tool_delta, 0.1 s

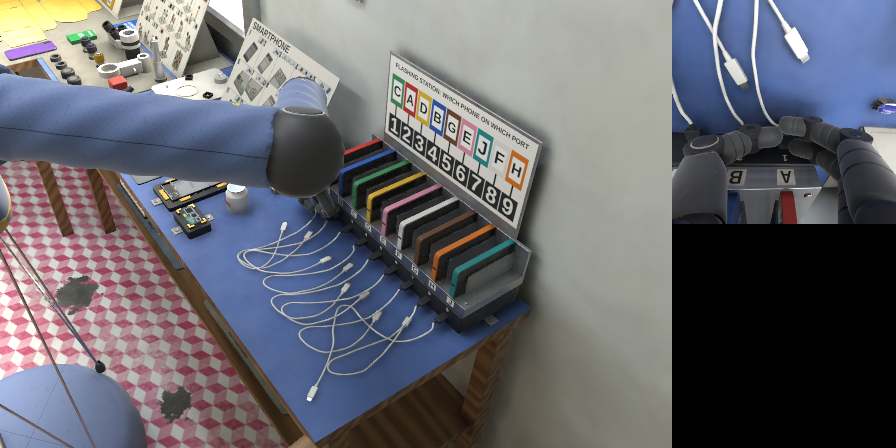R -31 978 1177, 16 96 24, -63 -9 77, 1, tips 0 -13 158, 15 3 158, -15 17 163. Base. Camera 1001, 1 66 75, 100 -1 0

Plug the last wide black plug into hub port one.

R499500501500500500499t500512492i500494496m500484491 B500500500
